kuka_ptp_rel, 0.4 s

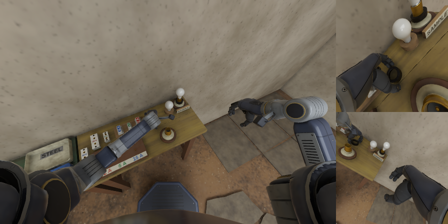R joints 93 51 -78 116 65 -78 -12, 409 -309 243, 0 0 -100, 91 42 0, 50, tips 15 14 124, 24 79 125, 6 79 126, -10 40 66, -21 39 60. L joints 25 27 -72 74 -7 -63 61, 522 81 15, 0 0 -100, -99 -17 0, 64, tips 15 -7 125, 24 -86 126, 6 -85 125, -10 -40 66, -22 -39 59. Torso joints 688. Base. Head 0 55. Camera 105 -1 737, 56 0 -83, 0 -100 0

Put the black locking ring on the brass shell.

R: GRIP(49.7)
L: GRIP(52.1)
L: SET_thumb({thumb_x 0.2, thumb_y -4.4, thumb_z 0.0})
L: SET_index({index_x 0.0, index_y 4.8, index_z 0.0})
L: SET_middle({middle_x -0.1, middle_y 6.1, middle_z 0.0})
